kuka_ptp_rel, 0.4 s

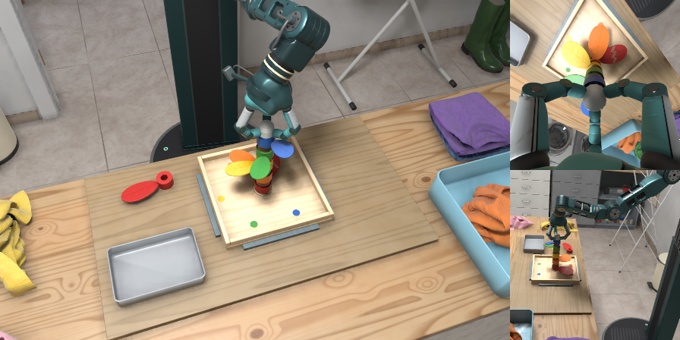R joints -15 46 59 -40 -99 -103, 615 70 231, -1 0 -100, -32 95 1, 28, tips 0 -22 136, 19 11 136, -19 11 136. Torso joints 826. Camera 1278 -95 966, -61 13 -78, 18 98 3

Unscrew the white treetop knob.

PTP_REL {A1 4.03, A2 -9.63, A3 18.67, A4 22.27, A5 18.26, A6 -48.43}
GRIP(12.7)
